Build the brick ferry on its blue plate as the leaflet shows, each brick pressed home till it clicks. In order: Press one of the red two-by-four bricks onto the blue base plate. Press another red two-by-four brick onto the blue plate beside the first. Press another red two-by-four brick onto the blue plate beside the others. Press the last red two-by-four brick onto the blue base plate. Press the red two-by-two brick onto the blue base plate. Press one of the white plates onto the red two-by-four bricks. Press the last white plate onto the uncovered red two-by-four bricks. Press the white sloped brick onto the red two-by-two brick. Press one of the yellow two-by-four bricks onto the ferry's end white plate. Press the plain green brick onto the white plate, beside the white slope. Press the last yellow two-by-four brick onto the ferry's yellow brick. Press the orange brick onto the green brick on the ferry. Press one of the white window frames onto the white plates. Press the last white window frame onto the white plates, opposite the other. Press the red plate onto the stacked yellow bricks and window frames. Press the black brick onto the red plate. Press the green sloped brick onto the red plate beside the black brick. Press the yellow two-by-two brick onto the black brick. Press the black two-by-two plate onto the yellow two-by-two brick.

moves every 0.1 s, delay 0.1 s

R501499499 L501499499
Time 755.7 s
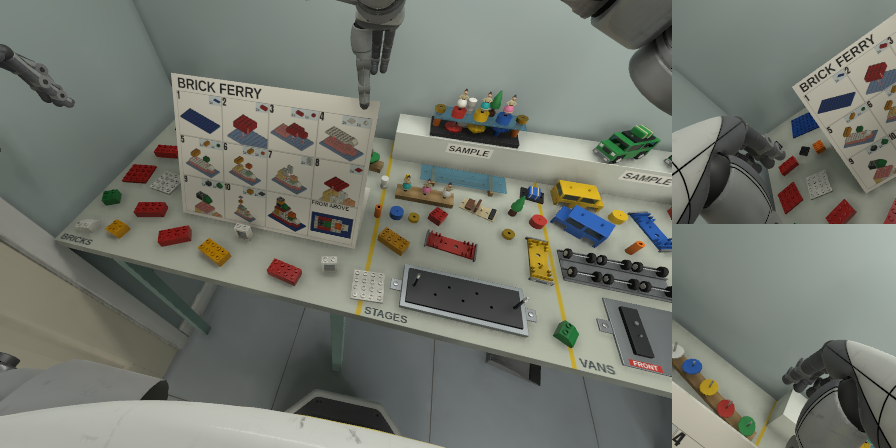C553 R512567379500600500519500598104t509490633i525612635m507613635r489613631e587527318 L386563344500600500481500402104t509510633i525388635m507387635r489387631e348567258

R501497499 L501497498
R501493498e498494501 L501492498e500493501
R501486498e499488501 L501485499e500486500
R501480498e498482501 L501480499e500480500
R501476498e498478500 L501475498e500477501
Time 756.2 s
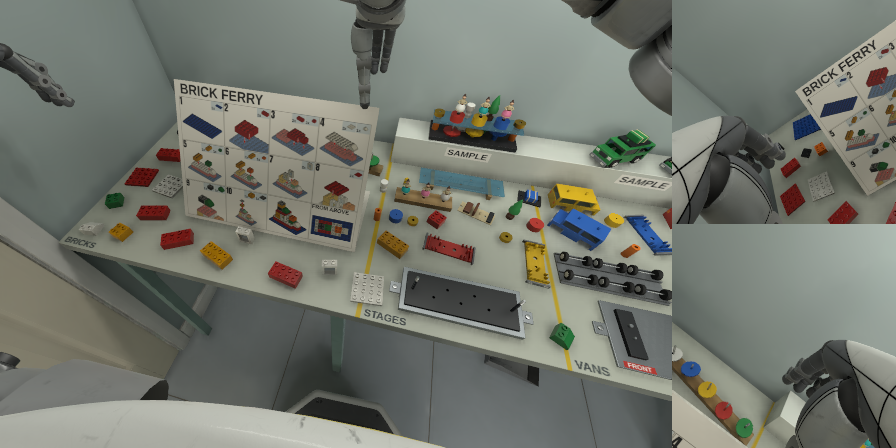C553 R512567378500600500519500598104t509490633i525612635m507613635r489613631e587528318 L386563344500600500481500402104t509510633i525388635m507387635r489387631e348567258

R501472499e497476500 L501472498e500475502
R501473499e498477501 L501474499e500475502
R500476498e498478501 L501476499e500476501
R500478498e498479501 L501477498e500477500
R501477499e498479501 L500477498e500477500
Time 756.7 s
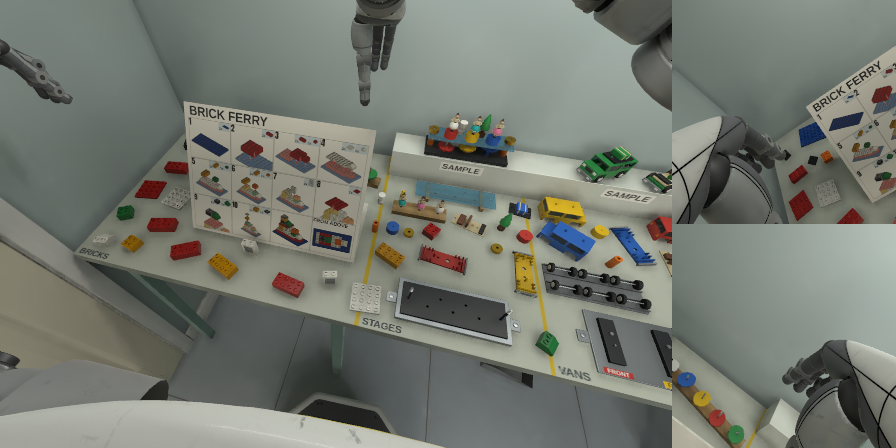C553 R512565378500600500519500598104t509490633i525612635m507613635r489613631e587527318 L386562343500600500481500402104t509510633i525388635m507387635r489387631e348566259

R501476499e498479501 L500476499e500477501
R501476498e498478501 L501476499e500477501
R501478498e499479501 L502477498e500478500
R501477499e498479501 L501477498e500477500
R501477499e498479501 L501477498e500477501
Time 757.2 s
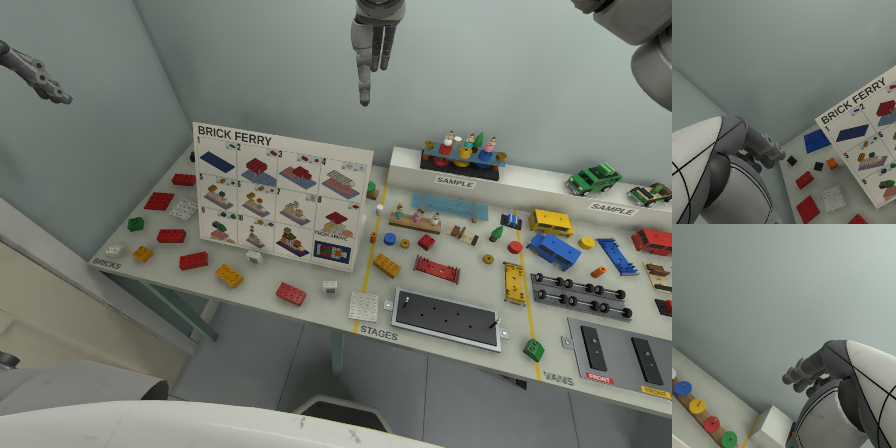C553 R512565379500600500519500598104t509490633i525612635m507613635r489613631e587527318 L386562343500600500481500402104t509510633i525388635m507387635r489387631e348566258

R501480498e499480501 L501480499e500479500
R501486498e499484501 L501485499e500484499
R501492499 L501492498e500491499
L501497498
hold
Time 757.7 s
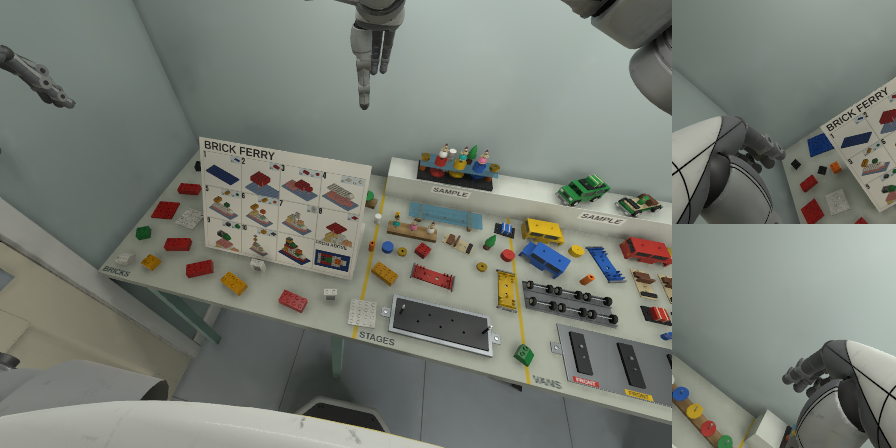C553 R512567379500600500519500598104t509490633i525612635m507613635r489613631e587527318 L386564344500600500481500402104t509510633i525388635m507387635r489387631e348567258

hold
hold
R501499496500500501500
R499500489497498505500
R497502481494496511500
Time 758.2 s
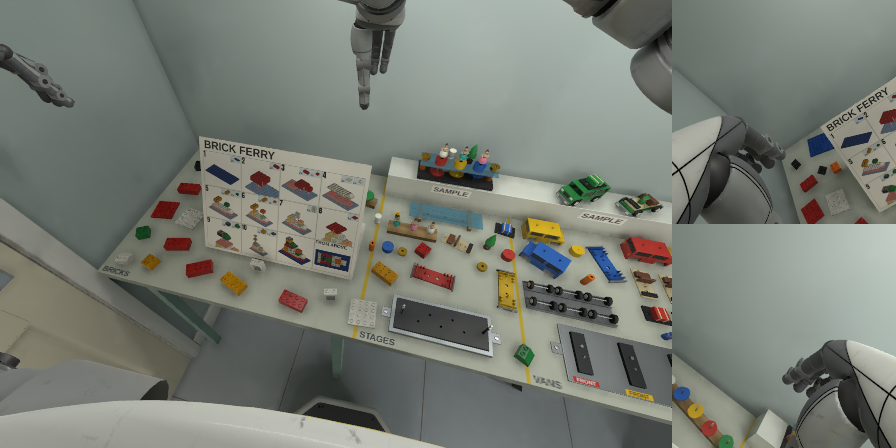C553 R511567377497600498517503598104t509490633i525612635m507613635r489613631e588528318 L386563343500600500481500402104t509510633i525388635m507387635r489387631e348567258

R496503473491494517500
R496503465489492521500
R497500459487492523500
R497498456486492524500
R499497455486493524500
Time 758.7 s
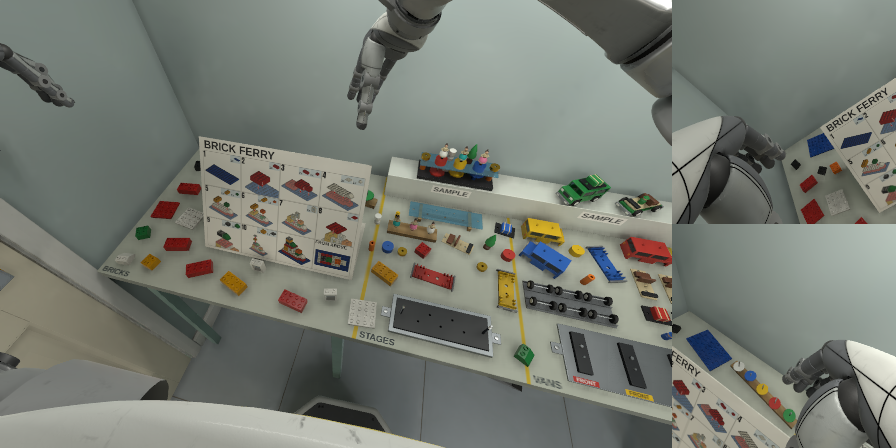C553 R507568360466592478501523597104t509490633i525612635m507613635r489613631e600539314 L386563343500600500481500402104t509510633i525388635m507387635r489387631e347567258

R501496454485494524500e525544484
R504496454484494524500e521549482
R506496455484494523500
R509496456483495523500
R511497457483496523500
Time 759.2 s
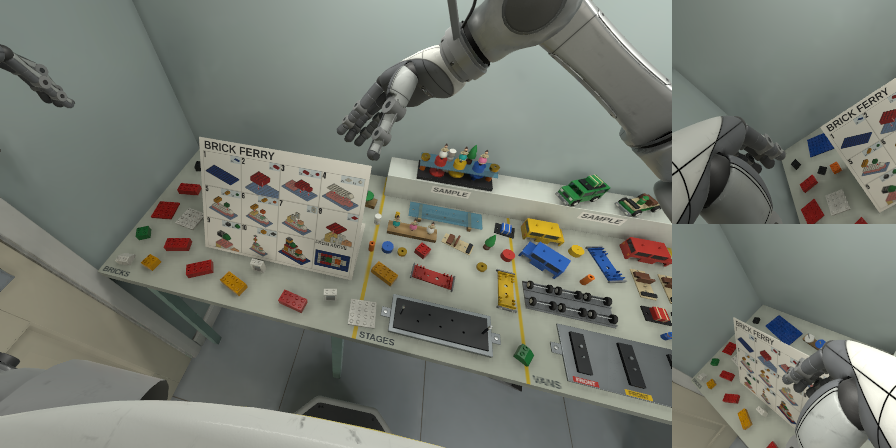C553 R507565334436561452476544587104t509490633i525612635m507613635r489613631e614563304 L386564344500600500481500402104t509510633i525388635m507387635r489387631e348567258

R512498459482496522500
R513499461481496522500
R515501463481498522500
R516503465481499521500
R517505468481499521500
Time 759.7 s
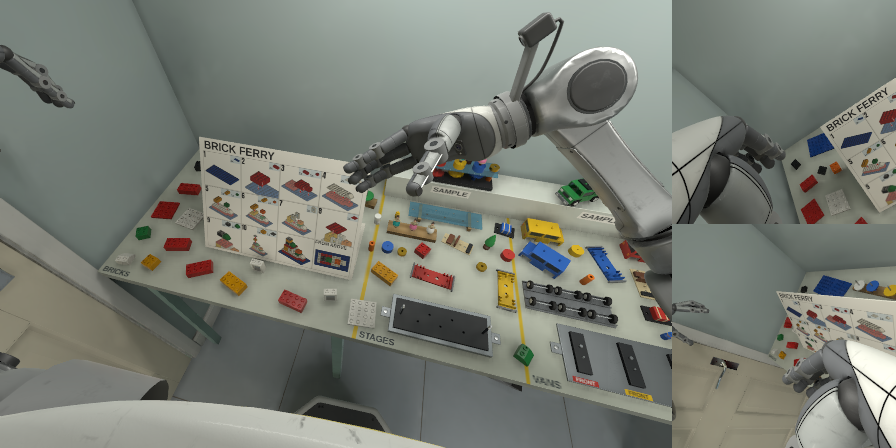C553 R514563312423508436450555567104t509490633i525612635m507613635r489613631e622595282 L386564344500600500481500402104t509510633i525388635m507387635r489387631e347567258

R518507470481499521500
R519510472481501521500
R519512473481502521500
R519515474481502521500
R519517475481503520500
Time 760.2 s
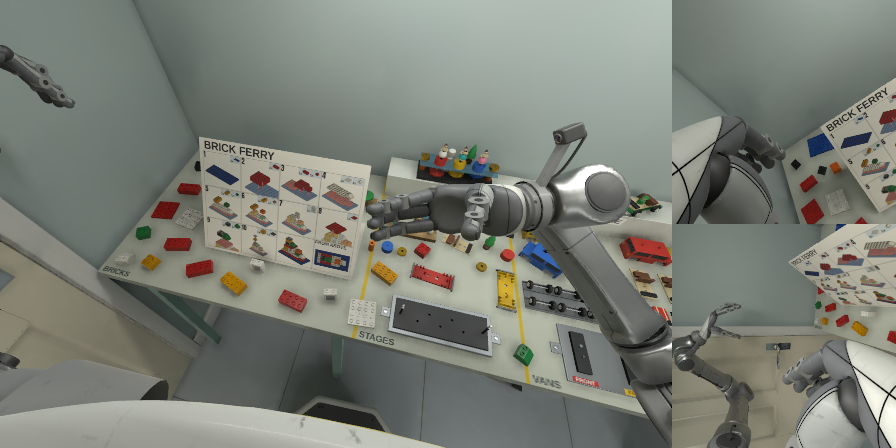C553 R523566299427461443432553551104t509490633i525612635m507613635r489613631e620617257 L386564344500600500481500402104t509510633i525388635m507387635r489387631e347567258

R518520474481505520500
R518522473482507520500
R517524472482509520500
R516526471483510520500
R514527469484511519500
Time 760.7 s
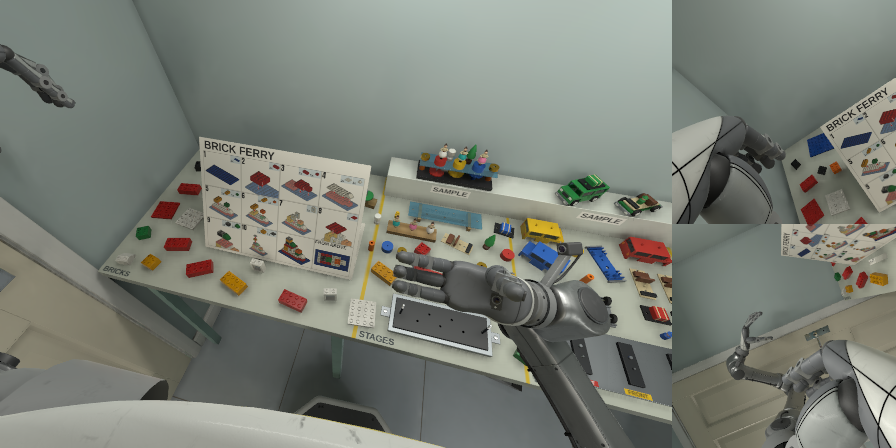C553 R534578285447419477420540545104t509490633i525612635m507613635r489613631e601635203 L386564344500600500481500402104t509510633i525388635m507387635r489387631e347567259

R512528467484513518500e451490412
R509526466485514516500e449481417
R507522467486514514500e449475427
R505517471489513511500e455473443
R503513478492510507500
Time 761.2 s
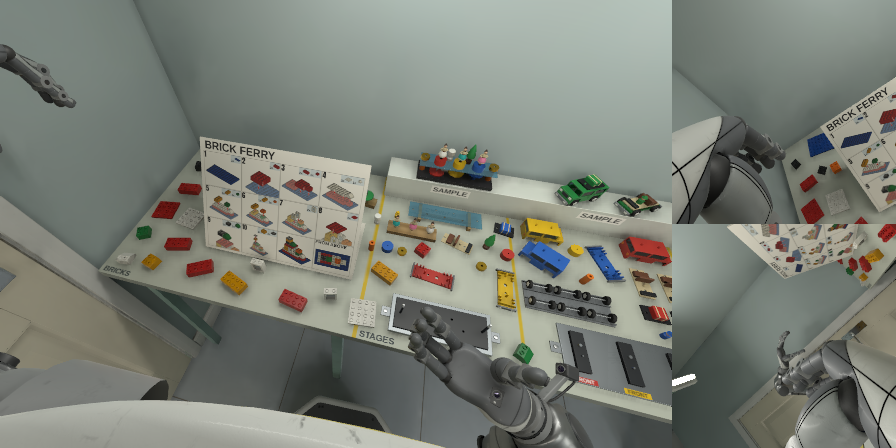C553 R540590270471405512423531556104t509490633i525612635m507613635r489613631e574624162 L386563344500600500481500402104t509510633i525388635m507387635r489387631e348567259

R502507488496505504500
R501502496
hold
R501500500500500500500
hold
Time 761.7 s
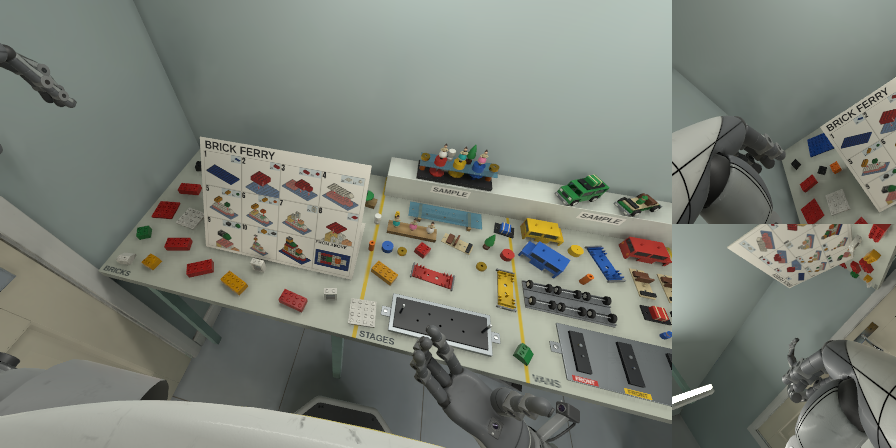C553 R540592267475405517425531558104t509490633i525612635m507613635r489613631e569620156 L386564344500600500481500402104t509510633i525388635m507387635r489387631e348567259

hold
Li499500500m500507500r500502500
Li496500500m499528494r499521500
Li493500500m499554474r499555485
Li493500500m500555451r500563458
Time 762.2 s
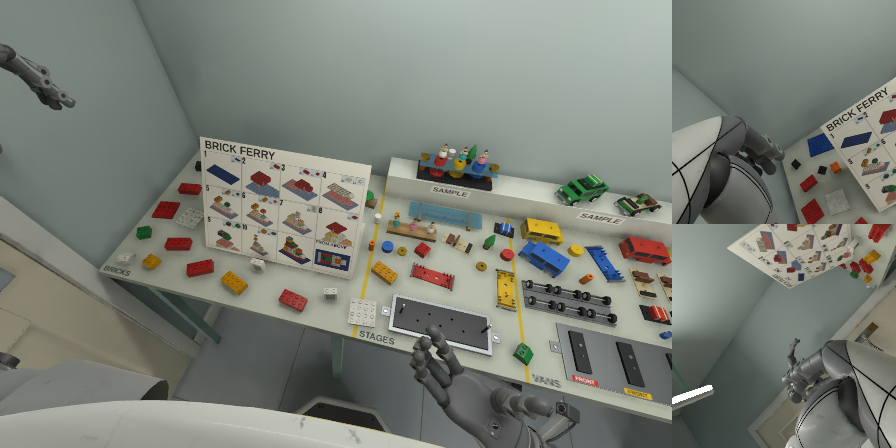C553 R540592267474405518425531558104t509490633i525612635m507613635r489613631e569620156 L386564344500600500481500402091t509510633i521388635m506418628r488412630e348567259

Lm501534457r501545444
Lm501511476r502516457
Lm501503492
Lm500501494r501500494
Lr500500498
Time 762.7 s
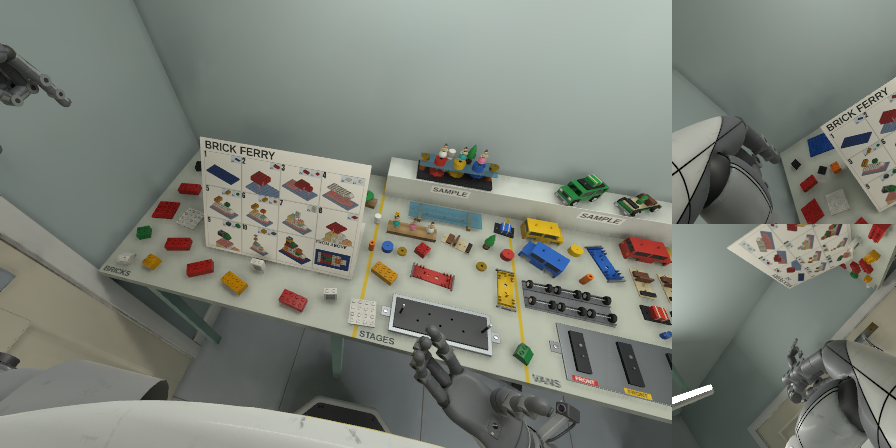C553 R540592267474405517425531558104t509490633i525612635m507613635r489613631e569620156 L386564344500600500481500402074t509510633i517388634m507453584r489457573e348567259

L502501505t501495501i500508502
L503505514500499500500t501491501i499512502
L503513525500498500500t502489501i500514501
L503522535501498501500t502490500i500511500
L503527541501498501500t502491499i500509496
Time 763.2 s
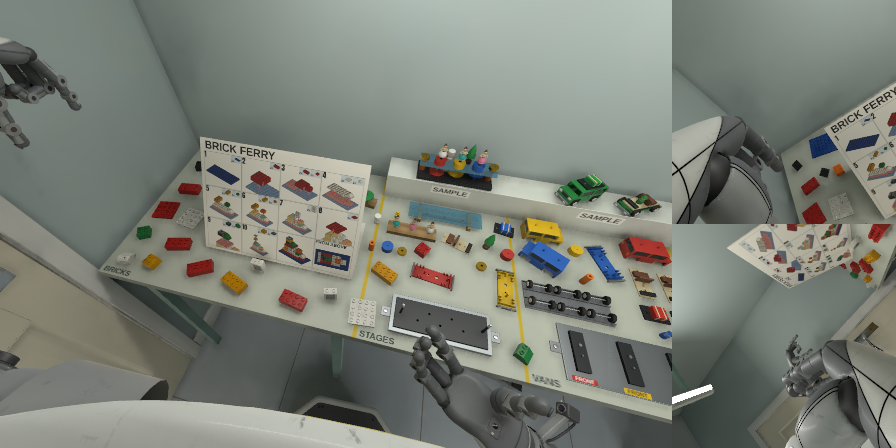C553 R540592267474405518425531558104t509490633i525612635m507613635r489613631e569620156 L387569355500600499483499401054t511498634i516403636m506453580r489457572e348563263

L501529543501497500500t502491496i500509493
L500528545t502490493i500509490
L499527546502498500500t502490490i500509491e507499527
L498528545502498501500t503490492i500504495e510509530
L497529545502498500500t501495495i500504498e513518532
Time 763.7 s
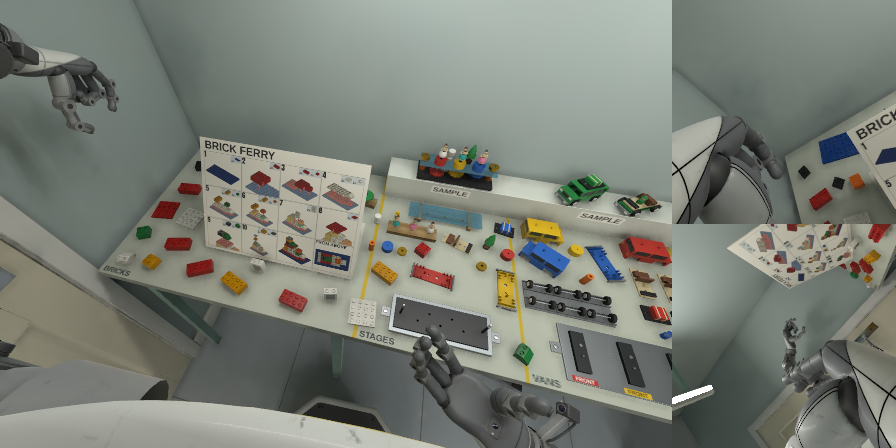C553 R540592267475405518425531558104t509490633i525612635m507613635r489613631e569620156 L386585379499600499487499401031t514482624i517418624m506453580r489457572e351561277

L496530544502498500500t500499498i500504500
L495533542502498500500
L495536538502498500500t500499500i500502500
L495539534501498501500t500497500
L496542531t500500501
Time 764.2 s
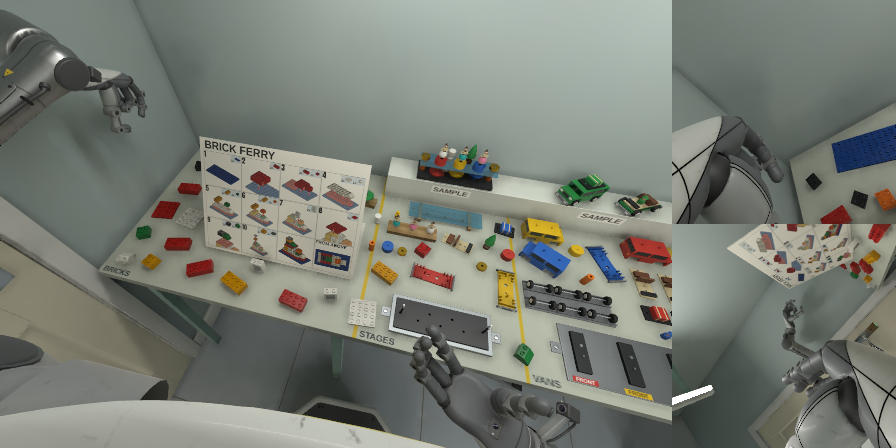C553 R540592267474405518425531558104t509490633i525612635m507613635r489613631e569620156 L383604402500600499491499400027t515480622i517422624m506453580r489457572e361573293

L496545526502499501500t500498500i501504499m500500499r500500499
L496549521502499500500t500501500i500500499m501500500
L497551517501499500500t501497499i500499500m501500500
L498552513501499501500t500497499i500501500m500500499
L499552509i500499501m499500500
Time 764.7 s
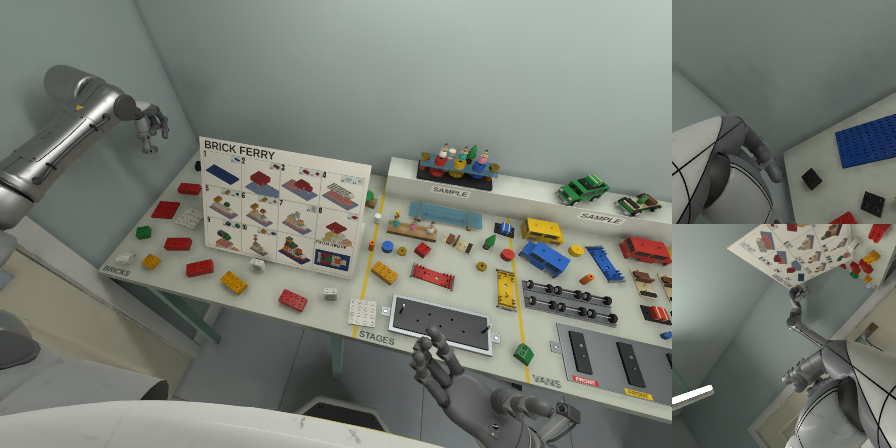C553 R540592267474405518425531558104t509490633i525612635m507613635r489613631e569620155 L380631413500600499492499400025t515478622i517422623m507453580r489457571e371586301

L500551505t500499500i500499500
L500549503501499500500m500500501
L500544501501499500500
L501535500
L501523499
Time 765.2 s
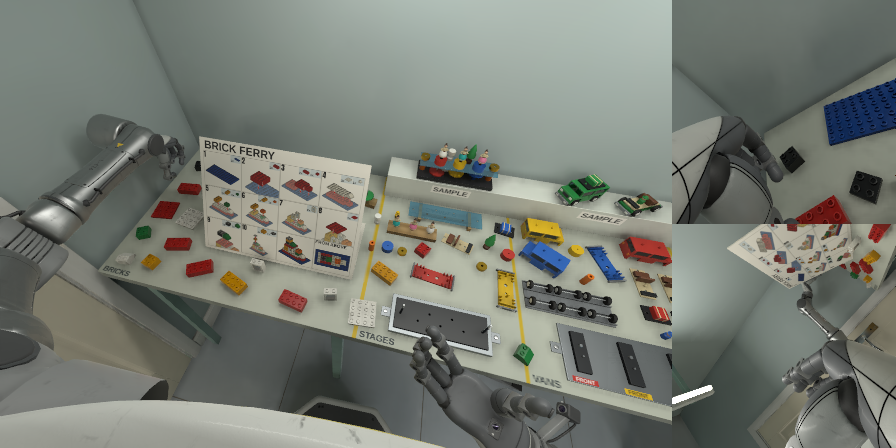C553 R540592267474405518425531558104t509490633i525612635m507613635r489613631e569620155 L380656415500600500493500400024t515477622i517421623m507453580r489457571e379597303

L501509498
hold
hold
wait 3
L501497499
hold
